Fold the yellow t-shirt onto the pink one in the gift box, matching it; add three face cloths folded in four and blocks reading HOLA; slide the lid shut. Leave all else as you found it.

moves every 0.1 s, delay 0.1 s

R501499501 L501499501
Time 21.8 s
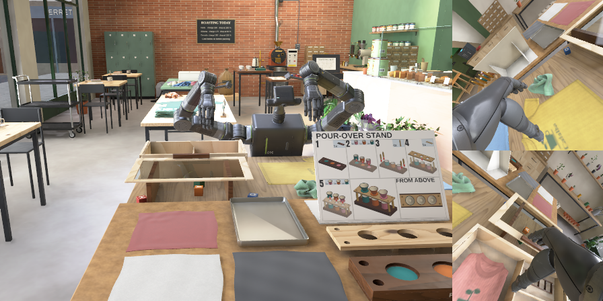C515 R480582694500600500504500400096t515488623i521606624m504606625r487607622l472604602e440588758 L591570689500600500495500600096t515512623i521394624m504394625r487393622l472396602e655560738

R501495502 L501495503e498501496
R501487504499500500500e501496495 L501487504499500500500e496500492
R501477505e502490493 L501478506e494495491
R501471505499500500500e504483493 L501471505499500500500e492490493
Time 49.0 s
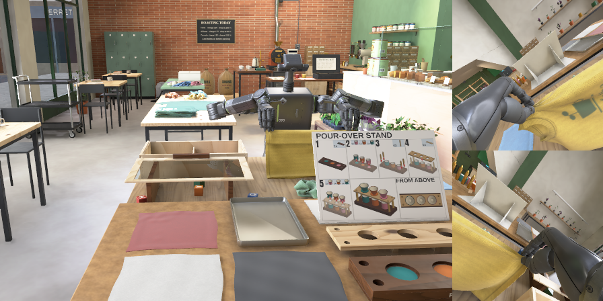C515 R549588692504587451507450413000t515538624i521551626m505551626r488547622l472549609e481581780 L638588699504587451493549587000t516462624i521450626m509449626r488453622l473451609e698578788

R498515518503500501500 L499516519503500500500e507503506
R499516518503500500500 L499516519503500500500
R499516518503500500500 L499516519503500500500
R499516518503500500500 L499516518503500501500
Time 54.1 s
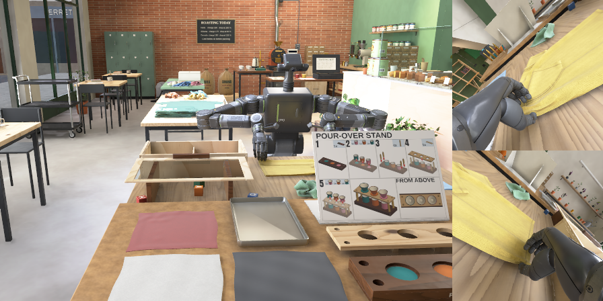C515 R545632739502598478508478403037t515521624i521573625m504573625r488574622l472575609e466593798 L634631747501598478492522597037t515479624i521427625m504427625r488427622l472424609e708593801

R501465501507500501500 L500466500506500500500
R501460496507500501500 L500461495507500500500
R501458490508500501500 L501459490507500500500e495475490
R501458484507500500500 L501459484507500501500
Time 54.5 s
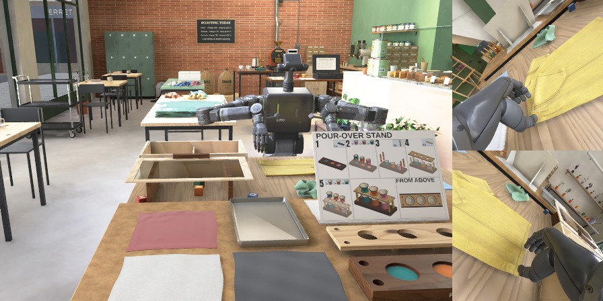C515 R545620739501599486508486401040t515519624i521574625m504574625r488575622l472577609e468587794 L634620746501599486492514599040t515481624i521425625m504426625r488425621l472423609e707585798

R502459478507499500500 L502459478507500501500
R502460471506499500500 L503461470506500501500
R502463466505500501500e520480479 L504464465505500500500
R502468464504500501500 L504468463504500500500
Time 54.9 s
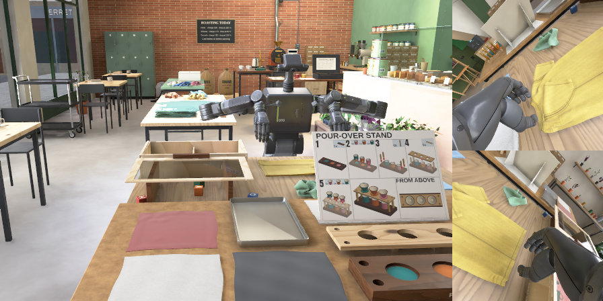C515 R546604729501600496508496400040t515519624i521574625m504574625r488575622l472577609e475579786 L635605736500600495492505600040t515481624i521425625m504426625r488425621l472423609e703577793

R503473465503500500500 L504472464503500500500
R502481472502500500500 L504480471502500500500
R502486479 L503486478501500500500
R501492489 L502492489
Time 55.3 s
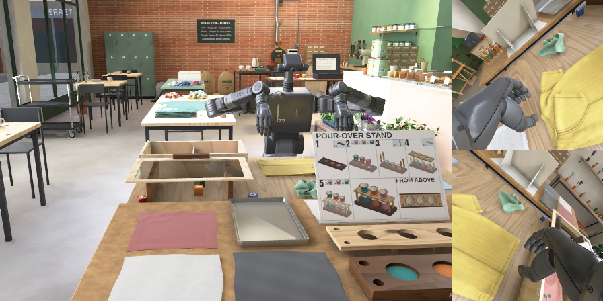C515 R547594716500600500508500400040t515519624i521574625m504574625r488575622l472577609e482575780 L637595722500600500492500600040t515481624i521425625m504426625r488425621l472423609e697573788

hold
hold
hold
L500499501
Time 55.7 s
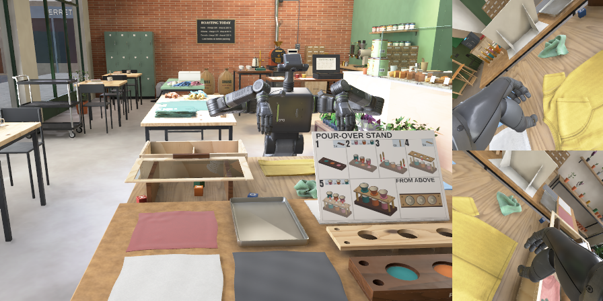C515 R547594714500600500508500400040t515519624i521574625m504574625r488575622l472577609e483574780 L637594721500600500492500600040t515481624i521425625m504426625r488425621l472423609e697573787

R500501498t500505500i500495500m500496500r500495500l500496500 L498501496t500495500i500504500m500504500r500504500l500504500
R500504493t501511498i500495499m500498499 L495504487
R501509486t500502500i500498500m500499500r500498500l500498500 L491509476i500504500
R501514479t500506499i500497499m500499500r500499500l500499500 L487514467t501491499i500504500m500502500e479503484
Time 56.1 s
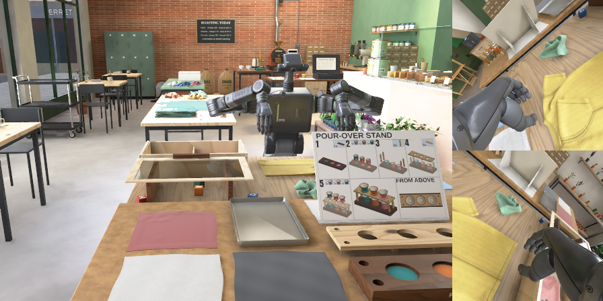C515 R547595713500600500508500400030t515526624i521570625m504572624r488571622l472573609e484575779 L636595718500600500492500600033t515477624i521429625m504429625r488429621l472427609e694574785

R501520475t501516496i500490498m500495499 L486518461t500500501i500501500e476504483
R501523474t500499500i500500501m500500501 L485522460t500494499i500503499m500502499
R502526476t501509498i500495499m500497499 L485526461499499500500t499504501i500499500m501500500
R502529478t499489503i500505501m500501501 L486530463m500499500
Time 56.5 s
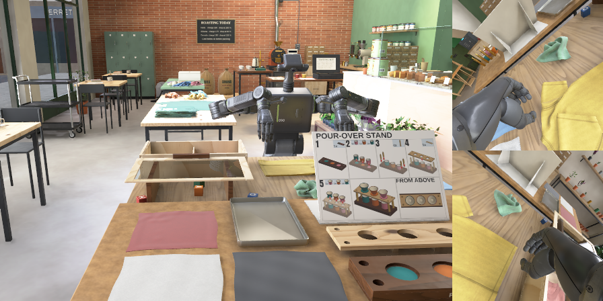C515 R547605701500600500508500400022t516531623i521567625m504570625r488571622l472573609e488579776 L629604700500600501491499600026t515472624i521432625m504431625r488429621l472427609e683576778

R502531480 L487531466498500500500m500499501
R501533481499500500500 L488533469498500500500t500502500
R502535483 L489535473
R501536486498500500500 L491536476
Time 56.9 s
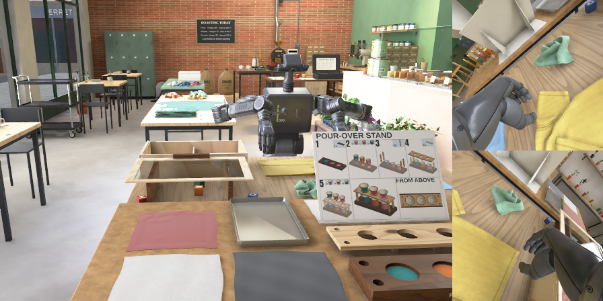C515 R548616694500600500509500400030t515525625i521569625m504570625r488571622l472573609e491585774 L625616689500600500491500600031t515476625i521430625m504430626r488429621l472427609e673582773

R502536489 L492536480498500500500e479515494
R502534491498500500500 L494535485e483514496
R502530494 L496530490
R501524497498500500500 L498524494
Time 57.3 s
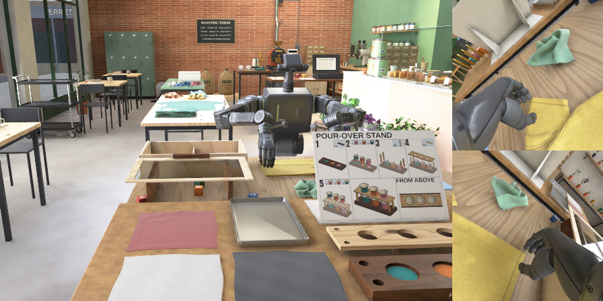C515 R549630689500600498509498400030t515524625i521569625m504570625r488571622l472573609e493591773 L622630681500600499491501600031t515476624i521430625m504430626r488429621l472427609e666588771

R500514499 L499515497
R500506500 L500506499499500500500
hold
R501499501
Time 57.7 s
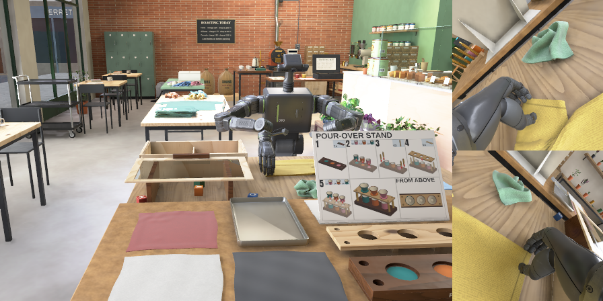C515 R549636688500600497509497400030t515524625i521569625m504570625r488571622l472573609e493593774 L622636679500600498491502600031t515476624i521430625m504430626r488429621l472427609e665590771

hold
L500499501
hold
L500500502
R501500501 L501501502
L501502502
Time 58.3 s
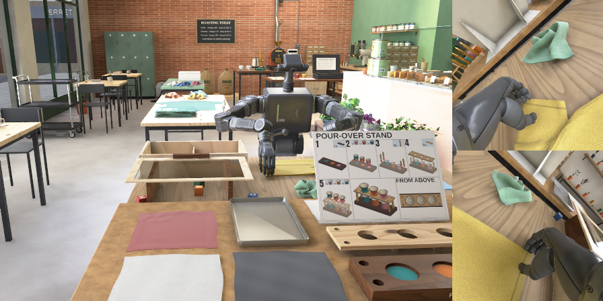C515 R549636688500600497509497400030t515524625i521569625m504570625r488571621l472573609e493593774 L622636679500600498491502600031t515476624i521430625m504430626r488429621l472427609e665590771

R501502501 L501502501
L500502501499500501500
R501502501 L501502501
L501501502
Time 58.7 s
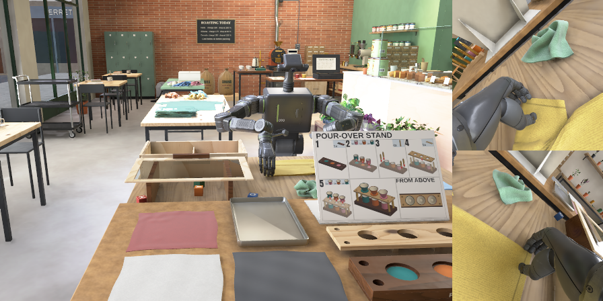C515 R549637688500600497509497400030t515524625i521569625m504570625r488571622l472573609e493594774 L622637679500600497491503600031t515476624i521430625m504430626r488429621l472427609e665591771

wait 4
R500499501
R500500501 L500500501
R500502501 L500501501
R500502501 L500502501
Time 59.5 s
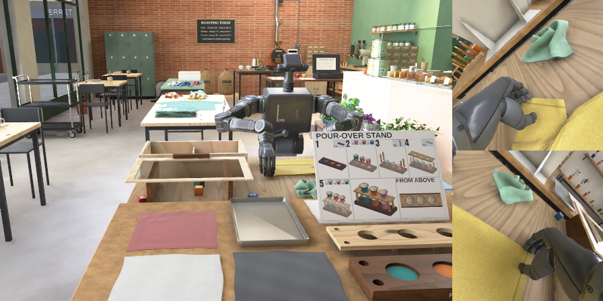C515 R549638688500600497509497400030t515524625i521569625m504570625r488571621l472573609e494594774 L622638679500600497491503600031t515476624i521430625m504430626r488429621l472427609e665591771

R501503501 Lt501500500
hold
R500503500
Rt501499500
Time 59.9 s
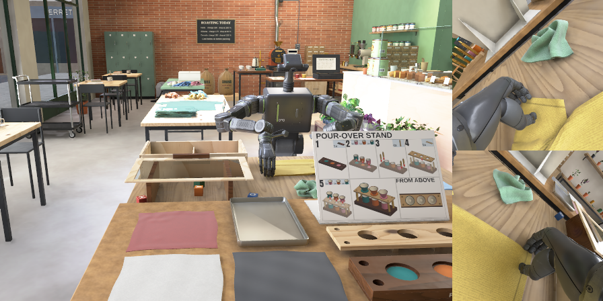C515 R549638688500600497509497400030t514524624i521569625m504570625r488571621l472573609e494594773 L622638679500600497491503600031t515476624i521430625m504430626r488429621l472427609e665591771

hold
R500503501 Lm500500499
Rt501505500i500496500m500495500r500495500l500495500 Lt500496500i500504500m500506499r500505500l501505500
L501502501m500505500
Rm500495500r500495500l501495500 Li500504500r500505500l500505500
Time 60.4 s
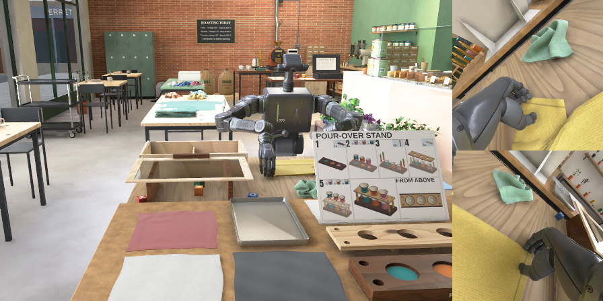C515 R549638688500600497509497400028t514524624i521568625m504568625r488568622l472571609e494594773 L622638679499600497491503600028t515475624i521432625m504433625r488432622l472429609e665591771

Rt500505500i500496500m500495500r500495500l501495500 Lt501496500i500504500m500504500r500505500l500505500
Rt500505500i500496500m500495500r500495500l500495500 L501503500i500504500m500505500r500505500l500505500
Rt500505500m500495500r500495500l500495500 Lt500496500i500504500m500505500r500505500l500506500
Rt500506500i500496500m500495500r500495500l500495500 Lt500496500i500504500m500505500r500505500l500506500
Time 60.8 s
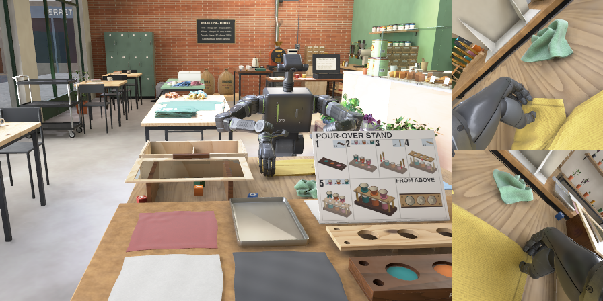C515 R549638688500600497509497400018t515529625i521562625m504561625r488561622l472564609e494594773 L622638679499600497491503600019t515472624i521438625m504439625r488439622l472437609e665591771

Rt500506500i500496500m500495500r500495500l500495500 Lt500495500i500504500m500505500r500505500l500506500
Rt500506500i500496500m500495500r500495500l500495500 Lt501495500i500504500m500505500r500505500l500506500
Rt501507500i500496500m500495500r500495500l500495500 Lt501495500i500504500m500505500r500505500l500506500
Rt501507499i500496500m500495500r500495500l500495500 Lt501494500i500504500m500505500r500505500l500506500
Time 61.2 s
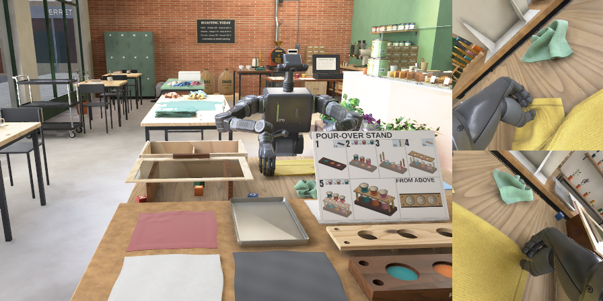C515 R549638688500600497509497400009t514533625i521558625m504556625r488556622l472558609e494594773 L622638679499600497491503600011t514469625i521442625m504444625r488444622l472443610e665591771

Rt501507499i500496500m500494500r500495500l500495500 Lt500494500i500504500m500505500r500505500l500506500
Rt500507499i500495500m500494499r500495500l500495500 L501502501t500494500i500505500m500505500r500505500l501505500
Ri500495500m500494500r500495500l500495500 Lt500493500i500505500m500505500r500505500
Rt500501500i500495500 L501503501t501493500i500505500m500505500r500504500
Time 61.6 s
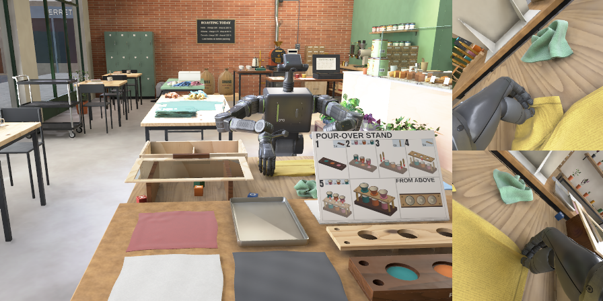C515 R549638688500600497509497400000t515538625i521554626m503551626r488550622l472552609e494594773 L622638680499600497491503600001t514464625i521447626m504449626r488450622l472450610e665591771

Ri500494499 Lt501492499i500505499
R499503501t500505499i500497499m501497498l501499500 L501503501t501488496i500505498m500503498
Rt502521493i499490496m501493496 L501503501t503471488i499514494m501508495
Rt504537483i498483492m502489494 Lt506458478i498521490m501512493
